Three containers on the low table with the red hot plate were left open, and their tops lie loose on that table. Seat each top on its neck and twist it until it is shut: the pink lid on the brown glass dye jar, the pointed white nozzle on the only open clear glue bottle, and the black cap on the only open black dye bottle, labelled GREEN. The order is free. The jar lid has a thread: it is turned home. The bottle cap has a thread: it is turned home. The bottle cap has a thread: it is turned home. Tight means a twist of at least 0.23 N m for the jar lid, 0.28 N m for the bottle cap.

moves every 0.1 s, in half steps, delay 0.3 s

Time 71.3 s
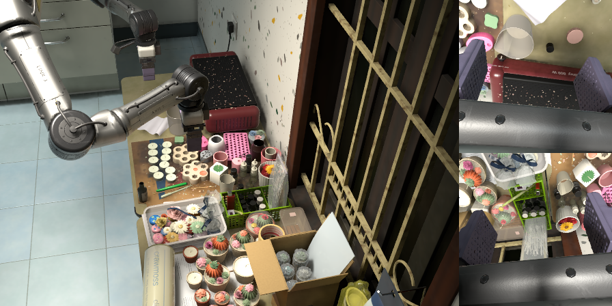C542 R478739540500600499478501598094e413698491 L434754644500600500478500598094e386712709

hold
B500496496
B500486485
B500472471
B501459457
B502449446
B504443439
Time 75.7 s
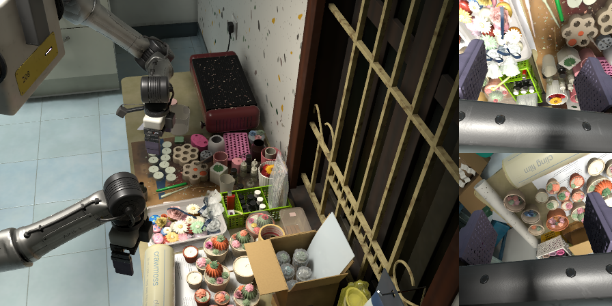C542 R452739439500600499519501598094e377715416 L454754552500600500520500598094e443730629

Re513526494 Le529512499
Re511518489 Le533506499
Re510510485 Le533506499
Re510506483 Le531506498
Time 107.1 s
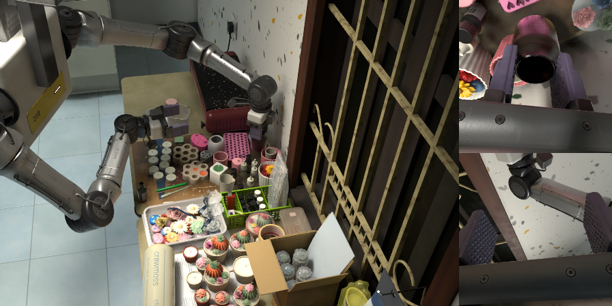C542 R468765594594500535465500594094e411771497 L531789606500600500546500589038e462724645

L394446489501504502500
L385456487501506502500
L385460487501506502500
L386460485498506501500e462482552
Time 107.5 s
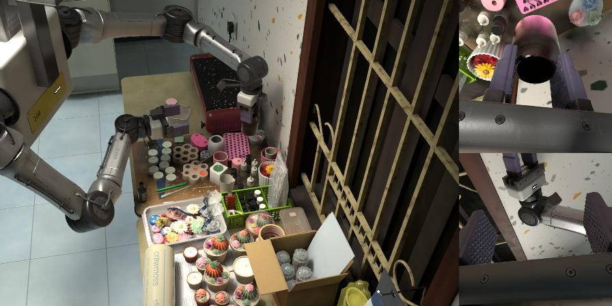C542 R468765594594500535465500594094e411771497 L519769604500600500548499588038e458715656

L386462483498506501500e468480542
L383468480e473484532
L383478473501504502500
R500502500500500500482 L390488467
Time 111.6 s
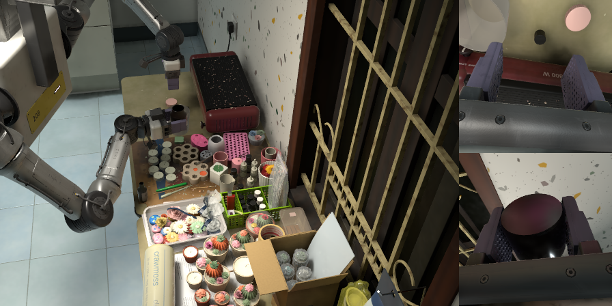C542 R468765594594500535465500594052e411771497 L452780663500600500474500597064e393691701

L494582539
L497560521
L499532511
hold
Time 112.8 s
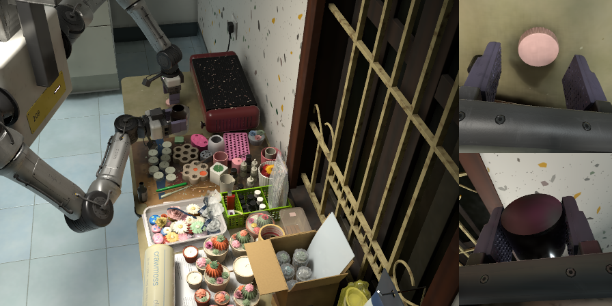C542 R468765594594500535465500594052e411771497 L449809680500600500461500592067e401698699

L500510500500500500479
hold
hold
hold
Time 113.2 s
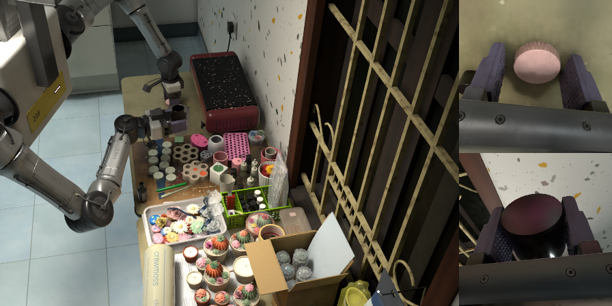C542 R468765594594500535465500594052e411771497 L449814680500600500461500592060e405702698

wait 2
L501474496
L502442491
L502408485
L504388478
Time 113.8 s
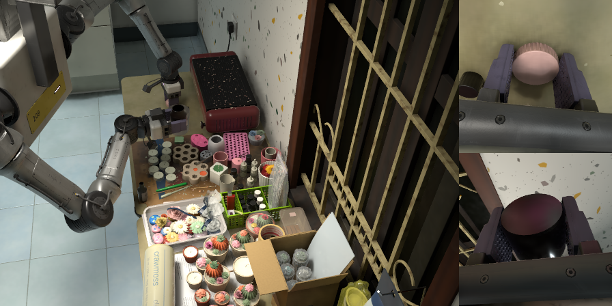C542 R468765594594500535465500594052e411771497 L449815680500600500461500592044e405702698

L507380465500494500500
L509382450500488500500e452468507
L512392430500482500500e470486504
L516404413500478500500e494500502
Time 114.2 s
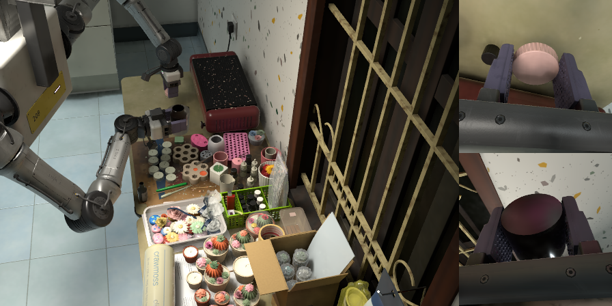C542 R468765594594500535465500594052e411771497 L449797677500600500461500592044e396693700

L519418400498472501500
L521428391498466501500
L521436387500464500500
L523440384500464500500
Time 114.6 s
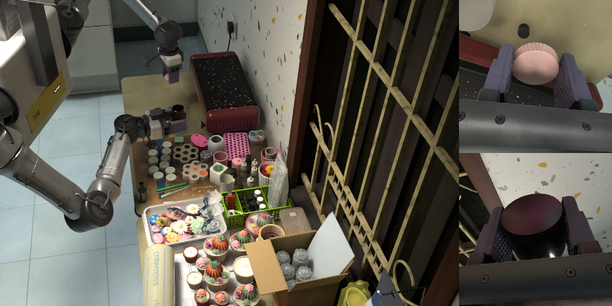C542 R468765594594500535465500594052e411771497 L451773663500600501450500587044e390689701

L522442382498464501500
L521442385498464501500
L521442385500462500500
L521444385500462500500e622526436
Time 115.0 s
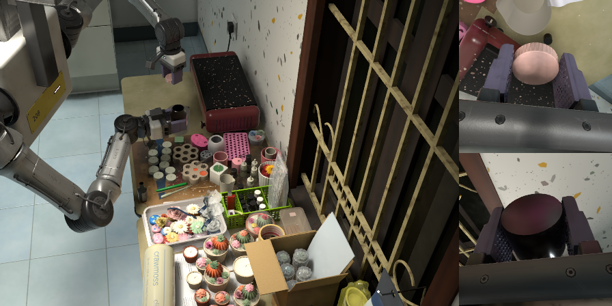C542 R468765594594500535465500594052e411771497 L456758639500600501429500571044e403695699

L520454383500466500500e622516428
L521470385498470501500
L517498409498480501500
L510520437500490500500
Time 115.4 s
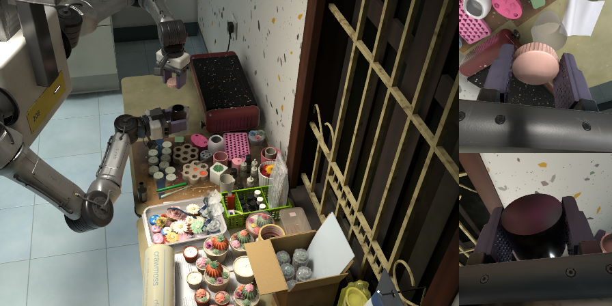C542 R468765594594500535465500594052e411771497 L460746614500600501413500549044e427702689

L504520468
hold
hold
hold
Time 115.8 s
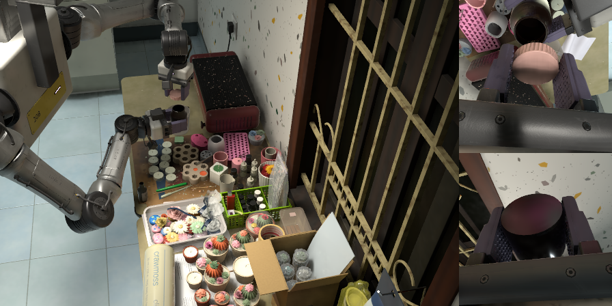C542 R468765594594500535465500594052e411771497 L464744594500600500406500535044e447706673

hold
hold
L501512502493500498500
L502526506489500497500
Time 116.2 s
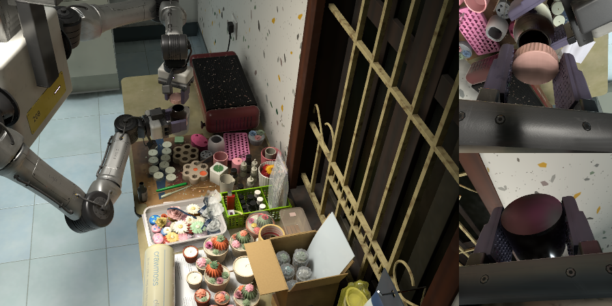C542 R468765594594500535465500594052e411771497 L464745593500600500406500534044e448707672

L500532506491500496500
L499532504493500496500
L500526500
L501518498
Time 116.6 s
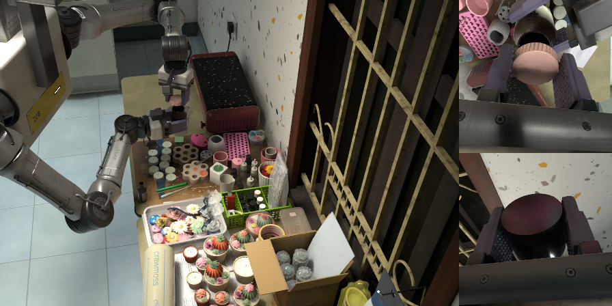C542 R468765594594500535465500594052e411771497 L464747593501600497406502534044e445708674

L503510495
L503504495
L502500493
L502500493
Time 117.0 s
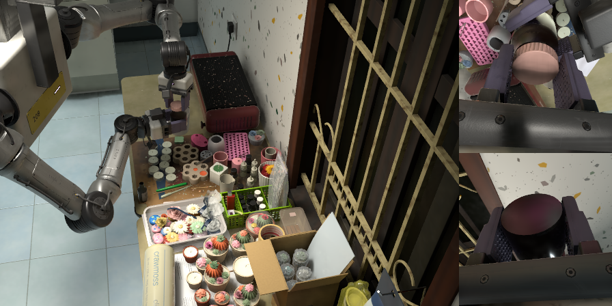C542 R468765594594500535465500594052e411771497 L464753593503600493406505534044e443710676

L503500495
L503502495
L501504498502500501500
L499504502507500502500
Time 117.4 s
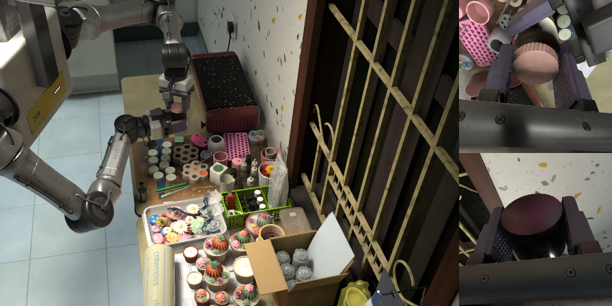C542 R468765594594500535465500594052e411771497 L464754592503600493406505534044e444711675

L499502504507500504500
L499502504507500504500
L499500502505500503500
hold
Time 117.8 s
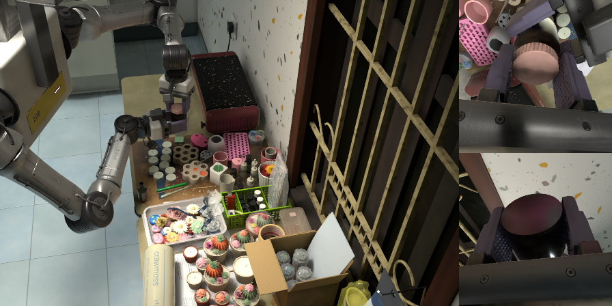C542 R468765594594500535465500594052e411771497 L464754592502600496406503534044e445711674

hold
hold
L501504502
L500506500500504500500
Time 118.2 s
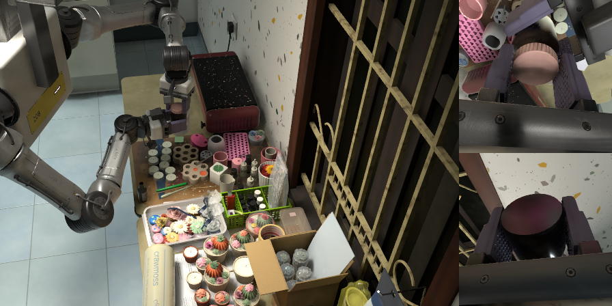C542 R468765594594500535465500594052e411771497 L464754593500600500406500535044e446711673

L500504500502522499500
L500502500502546499500
L501502502500572500500
L501502502500592500500
L501502502500600500500e501490498
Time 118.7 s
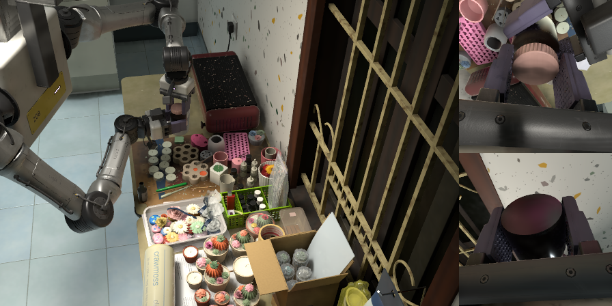C542 R468765594594500535465500594052e411771497 L464755593500600500409500541044e446711672

R500498500502500499500 L500502500502602499500
L500502500500600500500
R500498500 L500502500501602502500
L500502500501602502500
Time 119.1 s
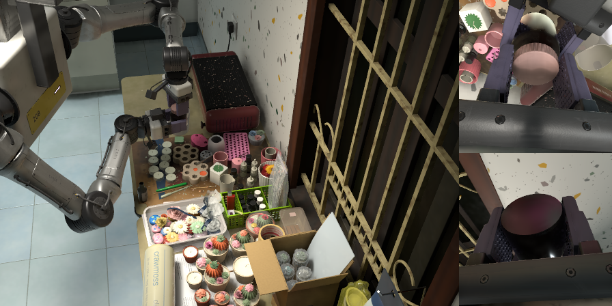C542 R468765594594500535465501594052e411771497 L464755593500600500450500587044e446710673

L500502500500602500500e501488504
L500502500498602501500
L500502500501602502500
L500502500501602502500
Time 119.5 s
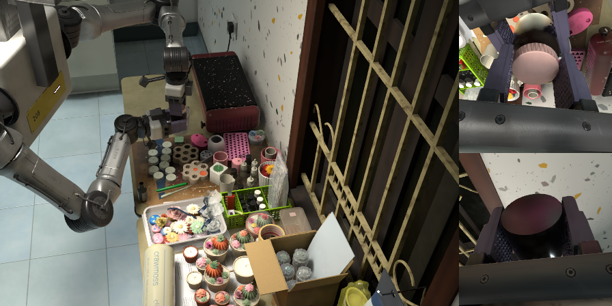C542 R468765594594500535465500594052e411771498 L464755593500600501524499597044e447709672

L500502500499602502500
L498502501499602502500
L498502501501600502500e502492499
L498502501501602502500
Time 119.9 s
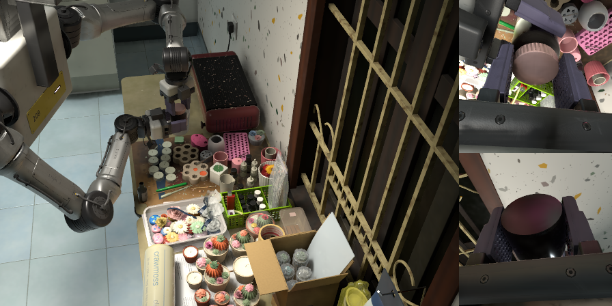C542 R468765594594501535465500594052e411771498 L464755593501600501584499554044e447708672

L500502500501602502500
L500504500501602502500
L498504501501602502500
L498502501501602502500e502490499
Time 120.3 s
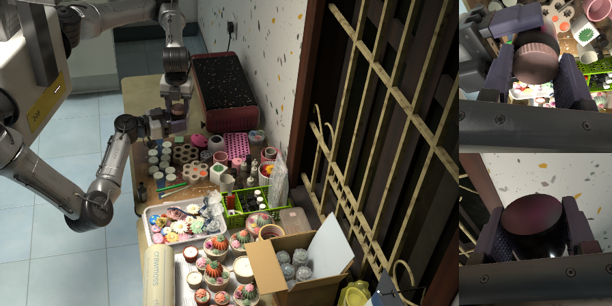C542 R468765594594501535465500594052e411771498 L464755593501600500600499491044e447706673

L498502501501602502500
L500502500501602502500
L500502500501600502500
L500502500502592501500
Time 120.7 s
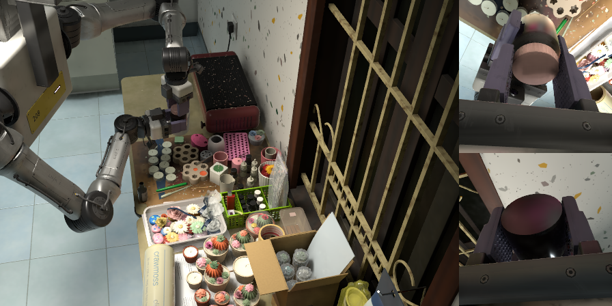C542 R468765594594500535465500594052e411771498 L464756593501600500565499424044e447705673

L498502501502580501500
L499502502500570500500
L501502502500562500500e500494500
L501502502500550500500
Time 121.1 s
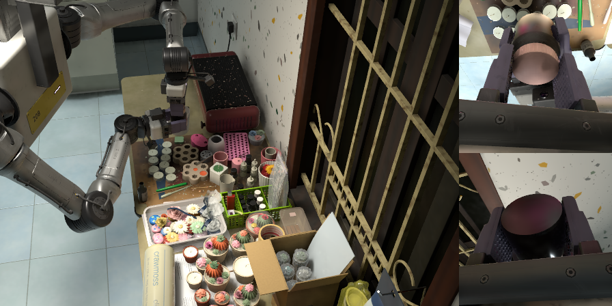C542 R468765594594500535465500594052e411771498 L464756593500600500497500400044e448704673

L500502500500540500500
L500502500500526500504
hold
L500502500500506500500
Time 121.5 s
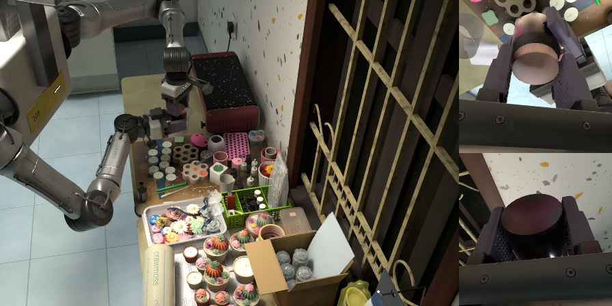C542 R468765594594500533467500594052e411771498 L464756593500600500451500413045e448703673

L500502500500506500500
L500502500500506500500
L500502500500506500500
hold
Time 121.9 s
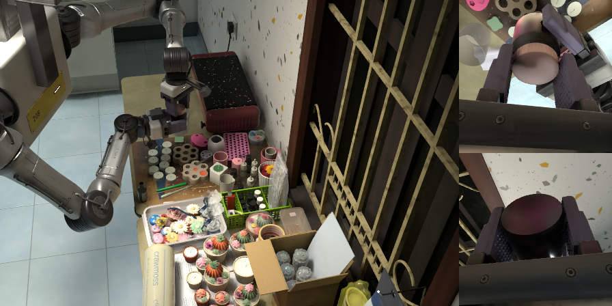C542 R468765594594500534466500594052e411771498 L464756593500600500439500421044e448703673

hold
R500498500500496500516
hold
hold
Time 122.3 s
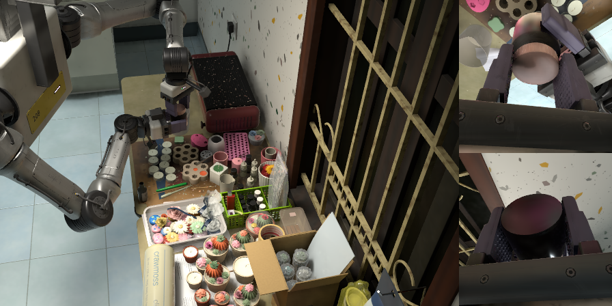C542 R468765594594500534466500594052e411771498 L464756593500600500437500422044e448703673

hold
hold
hold
R500500500500500500514 L502498501500496500500
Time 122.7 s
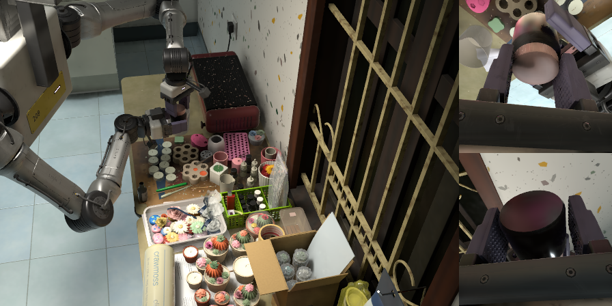C542 R468765594594500535465500594068e411771498 L464756593500600500436500423044e448704673

L516498506500478500500
R500500500500500500517 L537498513500454500500
L558500522500426500500
L574500528500404500500e499494502
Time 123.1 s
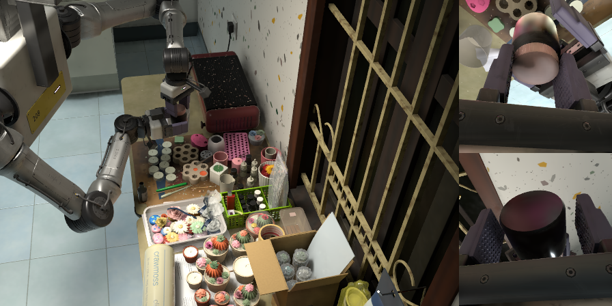C542 R468765594594500535465500594081e411771497 L465756593500600500439500421044e448704673

L584506527500394500500
L587512524501392498500
L588520520501392498500
L591526515500392500500
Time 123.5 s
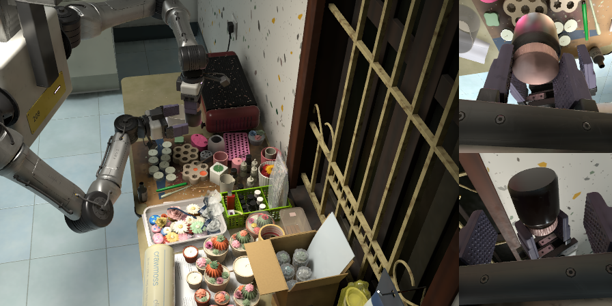C542 R468765594593500536464500593094e411771497 L475756597499600500484500401044e447703673

L593532514500392500500e528512466
L595532514501390498500
L595532514501390498500
L594534512500394500500
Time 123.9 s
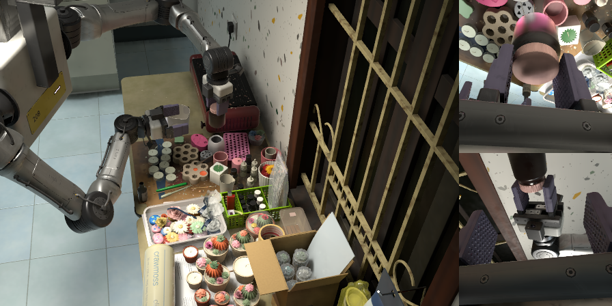C542 R468765594594500535465500594094e411771497 L497762602499600500568500427044e450706670

L599536513500402500500
L597542513501416498500
L577560510501448498500
L549574505e519530447
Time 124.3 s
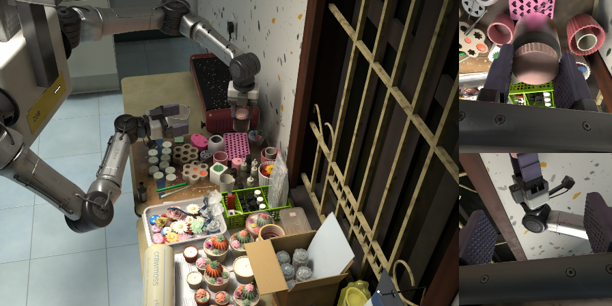C542 R468765594594500535465500594094e411771497 L518769605499600500600501499044e457710660

L521580503e512532460
L504576501e503534472
L498574499e498536478
L499566498e498532478
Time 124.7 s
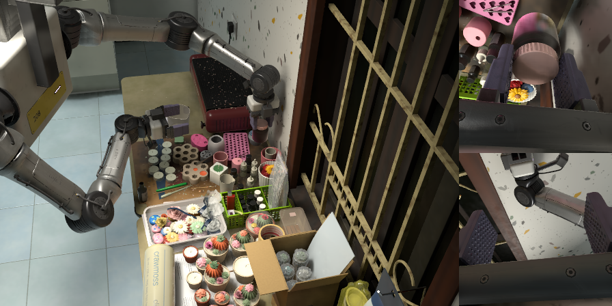C542 R468765594594500535465500594094e411771497 L532782607500600500595500531044e463716647

L501548498500500500500
L500530500
L500514500
R501500502 L501504502
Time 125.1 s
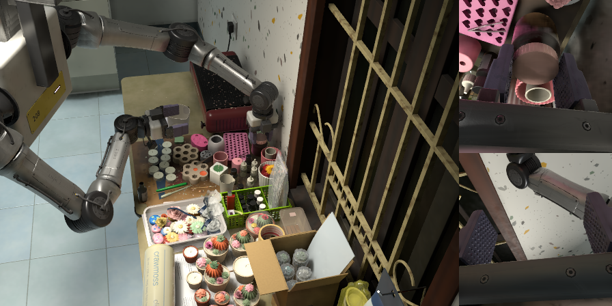C542 R468765594593500535465500593094e411771497 L532798607500600500595500530044e463724641

hold
hold
L500502500500500500510
L500502500500500500508
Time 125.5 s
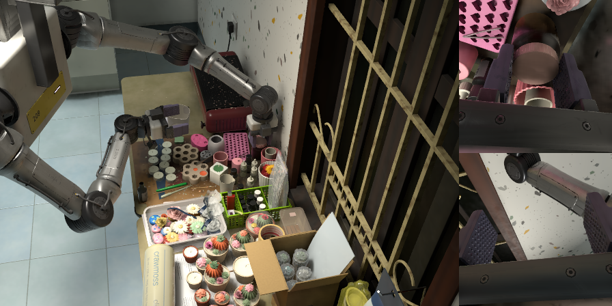C542 R468765594593500536464500593094e411771497 L532800607500600500595500530044e463726640

hold
hold
hold
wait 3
R489504489500502500500 L500474500
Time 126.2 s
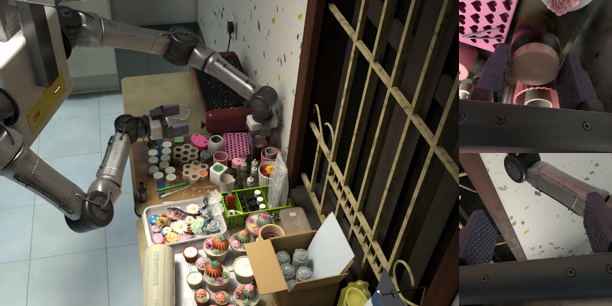C542 R468765594593500536464500593094e411771497 L532801607500600500595500530052e463726640

R472506474500504500495 L499448502500498500500
R456510458500506500500e474518465 L489426511500492500500
R445512449500508500491e468520459 L473422524500480500500
R437516444500510500500e459522455 L446440547500460500500
R435516443502510499490e455522454 L421468569500442500497
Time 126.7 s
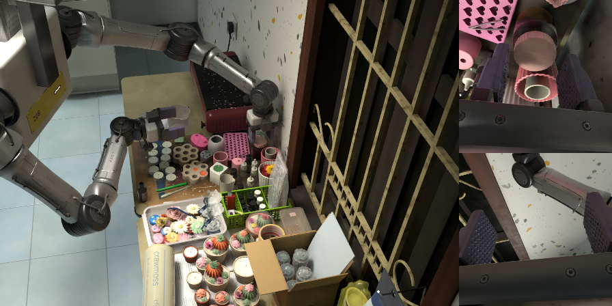C542 R464765590594500534466500594094e409773495 L532793608500600500595500532052e463723642

R435516443502510499500e454520452 L406488581501432502500
R434518441500510500496e452518453 L402494584499428502500
R438522440500510500500e450516453 L404496584499428502500
R443528441499508498496e450514453 L406496583501430502500
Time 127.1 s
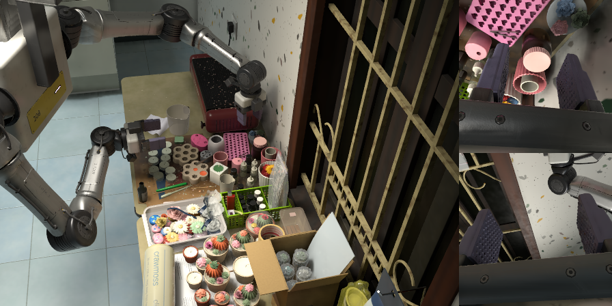C542 R453768579596500528472500596081e401777486 L522782617501600500583499556052e455716660

R445538442499508498500e450510453 L406496583500428500500
R448546446500508500496e451506455 L406496583500428500497
R456556452500508500500e456504460 L406502583498430501500
R465566455500506500497e462502465 L408512581499434502500
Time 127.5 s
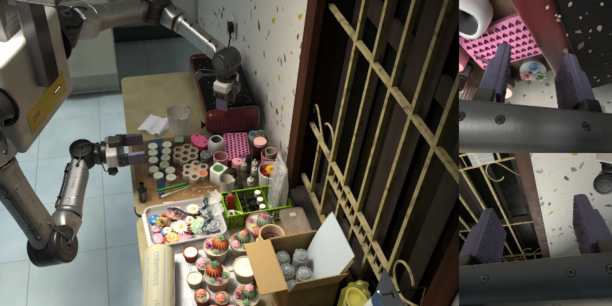C542 R437774565598500521479500598073e391781475 L499781637500600501538499593049e438712680

R475572461500504500500e468500473 L413530577501440502500
R482576465500504500497e476500481 L420552571500448500500
R491580473e483502492 L433574559500462500500
R497578480e487502499 L446588547500476500500
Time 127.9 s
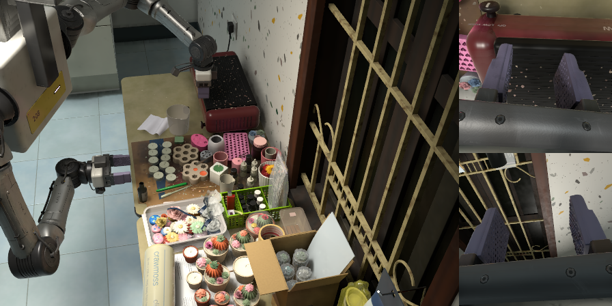C542 R428787555599500517483500599066e381781466 L479782655500600500487500599046e418704693

R503564487e493502504 L465580532500488500500
R504546491e498502507 L480560518
R503524497 L494532508
R502508499 L499510502500500500500
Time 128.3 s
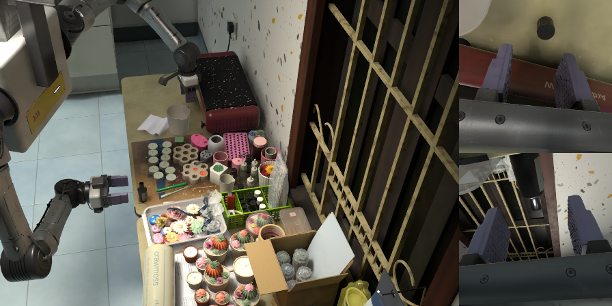C542 R426804549599500515485500599063e377782464 L465799667500600500462500593046e408702697

hold
hold
R519500503500500500493 L502518499500500500491
R541500508500500500486 L504538499
R555498510 L504544499
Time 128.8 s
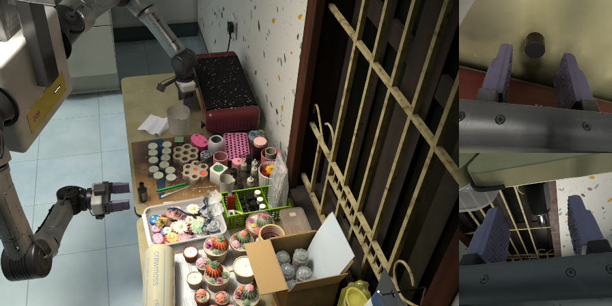C542 R427808549599500515485500599063e377782465 L464805668500600500462500592046e410704696

R555498510500500500481 L502538499
R544498509 L501524502
R531500506500500500463 L498510501500500500470
R515500502 L498502501
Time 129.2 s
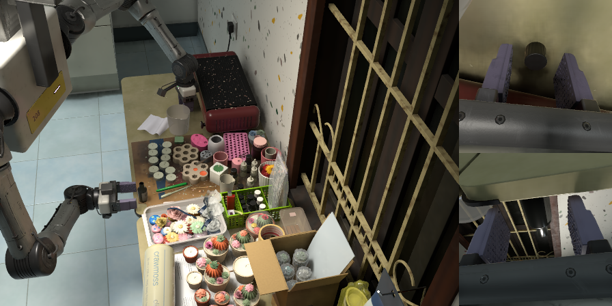C542 R434808550599500515485500599060e380782466 L464811668500600500462500592046e412707695

R504500501
hold
hold
hold
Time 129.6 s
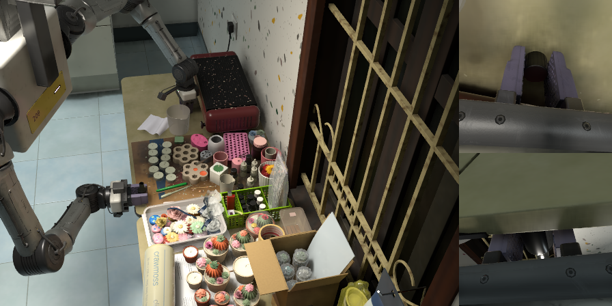C542 R441808551599500515485500599030e383781468 L464814668500600500462500592024e414709694

L499476496
L500448492
L498416486
L496394478
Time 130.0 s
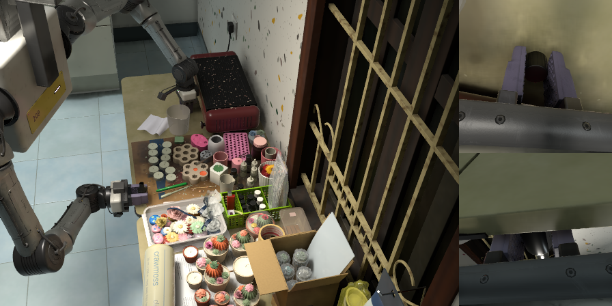C542 R441808551599500515485500599028e383781468 L464814668500600500462500592022e414709694

L490390463501498502500
L487396443501496502500
L482418418500492500500
L477444399500490500500
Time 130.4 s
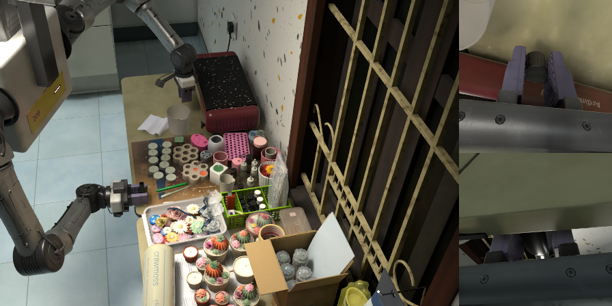C542 R441808552599500515485500599028e383781468 L463795664500600500461500592022e407701697

L475472384498488501500
L474492379498488501500
L472502379500486500500e571542471
L472506379500486500500e579548462
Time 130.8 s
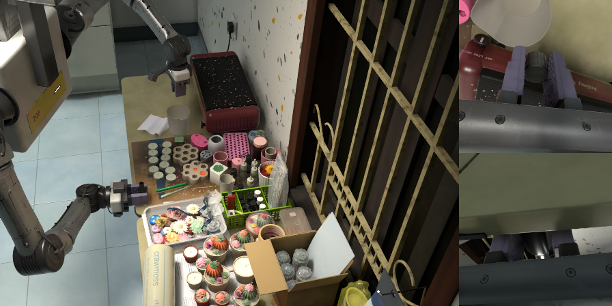C542 R441808552599500515485500599028e383781468 L460780649500600501457500590022e405698698

L476506380500488500500
L474508379499486502500
L474506379498486501500
L474508379500486500500
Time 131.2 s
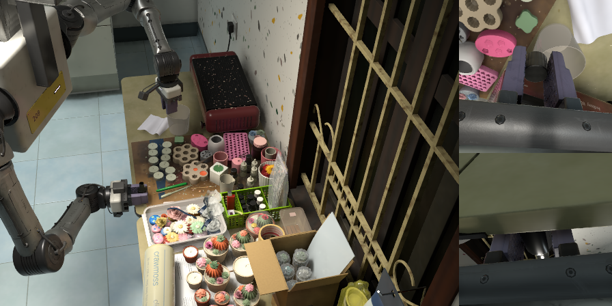C542 R441808551599500515485500599028e383781468 L453779620500600501447500585022e419707692

L474508379500486500500e585566401
Re508498500 L472506379500488500500e579560392
L472506379500488500500e568560382
L472508381498486501500e554560378
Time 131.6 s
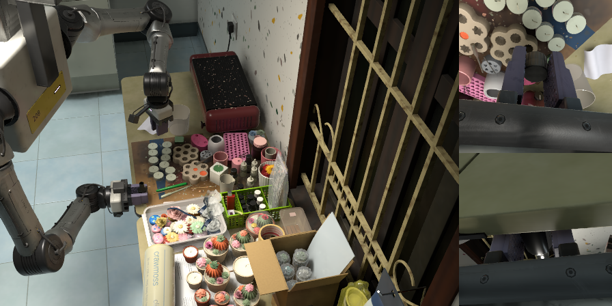C542 R441808552599500515485500599028e383781468 L447781593500600501439500579022e438722676

L471518384498488501500e540558378
L473526391500490500500e527554383
L480532416e511542410
L487532445e501530444
